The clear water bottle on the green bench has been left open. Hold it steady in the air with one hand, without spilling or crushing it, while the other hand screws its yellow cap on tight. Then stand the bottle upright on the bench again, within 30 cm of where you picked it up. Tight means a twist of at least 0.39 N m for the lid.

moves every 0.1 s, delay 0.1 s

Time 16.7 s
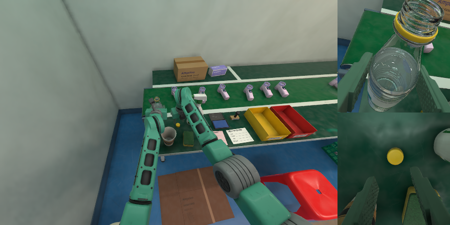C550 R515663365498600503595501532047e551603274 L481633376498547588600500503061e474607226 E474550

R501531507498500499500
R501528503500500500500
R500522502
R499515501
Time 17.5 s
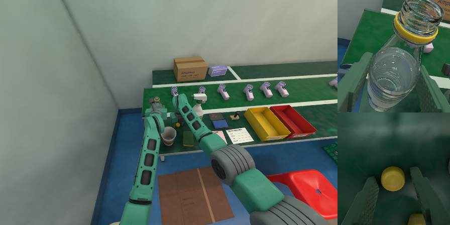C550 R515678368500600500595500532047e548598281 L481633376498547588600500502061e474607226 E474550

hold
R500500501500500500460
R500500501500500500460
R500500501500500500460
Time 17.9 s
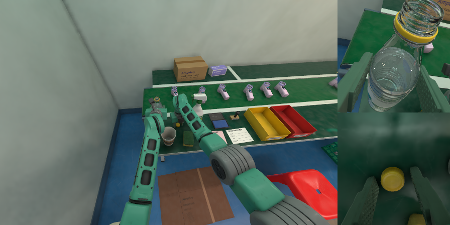C550 R515678368500600500595500532047e548598281 L481633376498547588600500502061e474607226 E474550

hold
R500500500500500500460
hold
hold
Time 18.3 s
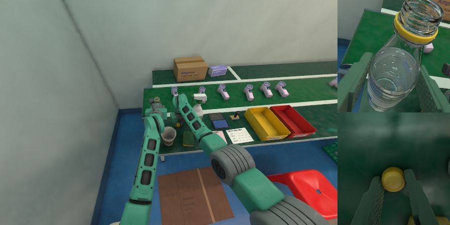C550 R515678368500600500595500532030e548598281 L481633376498547588600500502061e474607226 E474550

hold
R499499501
R499495501
R500489501
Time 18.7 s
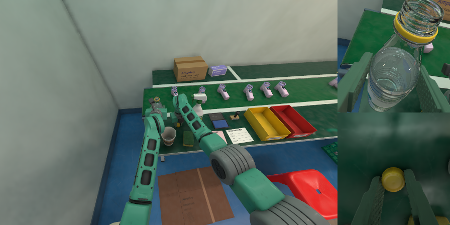C550 R515678368500600500595500532030e548598281 L481633376498547588600500502061e474607226 E474550

R500480501
R501471500
R500460500
R500452501501500501500
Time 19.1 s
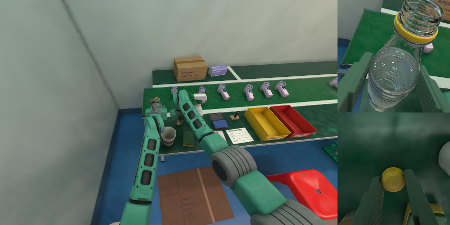C550 R515668368500600500595500532030e549597280 L481633376498547588600500502061e474607226 E474550

R499446501
R500444501501500501500
R499442501501498501500
R498445501502495500500
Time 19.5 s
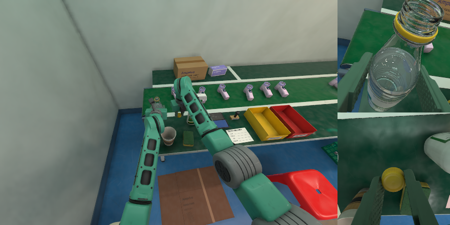C550 R515647368498600503595501532030e550594279 L481633376498547588600500502061e474607226 E474550

R496449500502489500500
R494456499502482500500
R492461499502474500500
R490466499503468499500
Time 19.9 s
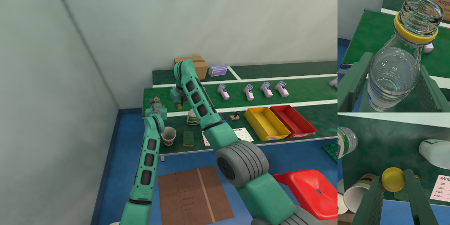C550 R513627368497600506587500549030e549586279 L481633376498547588600500502061e474607226 E474550

R489468499503465499500e496476498 Le500501500
R489468499504464499500e496477498 Le500502500
R489469499504464498500e496483499 L500498500501500500500
R488472498504463498500e495488501 L501498500
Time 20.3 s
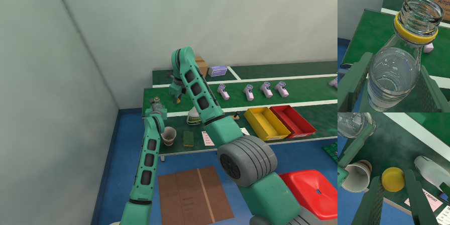C550 R509614368495600509553495585030e548577278 L481633376498547588600500502061e474608226 E474550

R486476498504464498500e494490501 L502499499502500500500
R485481497504464497500e493492501 L504498498503500501500
R482489496503464497500 L508498496505500503500
R480495495503464497500 L511496494507500504500
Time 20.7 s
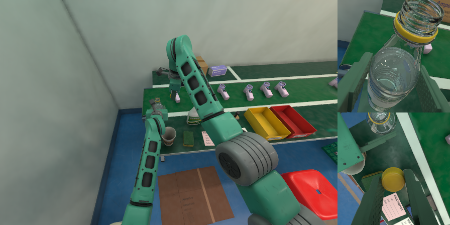C550 R503605366494599511504489599030e545573278 L482633375497545589600501503061e474609225 E474550

R480499496504464496500e491500498 L512498493507500504500e503509492
R479500496504464496500e491502498 L511497494507500503500e505510490
R480501496504468497500e492499497 L508497496505500503500e503508492
R483500497503473497500e494496497 L505499497503500502500e502506495
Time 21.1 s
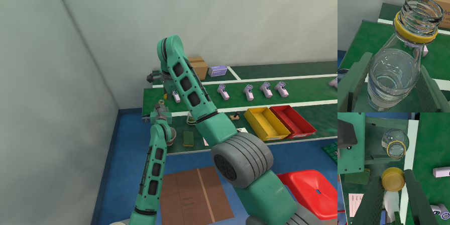C550 R494604364493599513454486588030e542572278 L487632373495536593600506503061e476613221 E474550

R488499498502480498500 L502498499502500501500
R492499499501487499500
R497500500501494500500
R499500500
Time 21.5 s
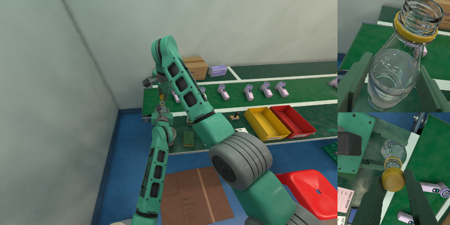C550 R490604363492599513433485573030e540571277 L488632372494534594600508503061e477615219 E474550

hold
hold
L500498501
hold
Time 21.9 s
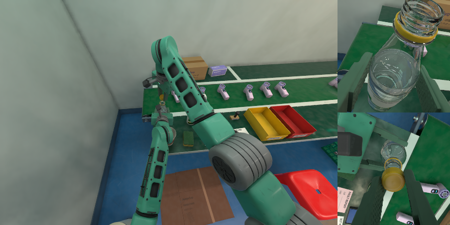C550 R490605363492599514433484573030e540571276 L488632372494534594600507503061e477615220 E474550

hold
L500499501
L500498501
hold
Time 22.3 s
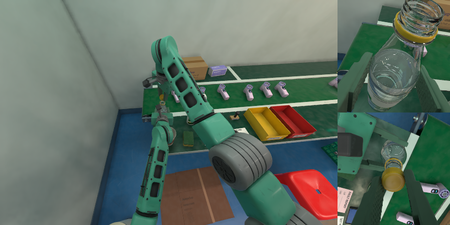C550 R490605363492599514433484573030e540571276 L488632372494534594600507503061e477615220 E474550

hold
hold
R500504501
R500507502
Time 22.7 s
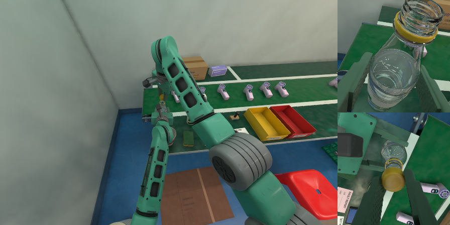C550 R490605363492599514433484573030e540571276 L488632373494534594600507503061e477615220 E474550

R500511502
R500511503
R500512503
R500511503
